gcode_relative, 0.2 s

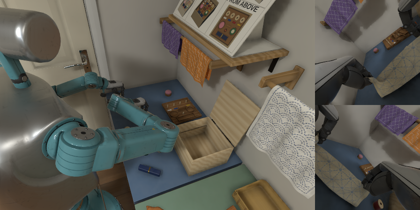R 504 -29 95, 23 -2 -97, 97 -11 23, 0, tips 13 48 121, 22 52 124, 4 56 125. L 537 166 93, 23 -4 -97, -96 16 -23, 0, tips 13 -47 123, 22 -51 126, 4 -49 126. Base. Camera -18 -554 807, 59 46 -67, 63 -78 2

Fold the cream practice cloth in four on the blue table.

T1 G91 G1 X15.0 Y-1.6 Z-1.7 A-0.4 B-1.9 C1.6 S0.0
T2 G91 G1 X9.3 Y-1.4 Z-2.0 A0.0 B-1.8 C1.6 S0.0
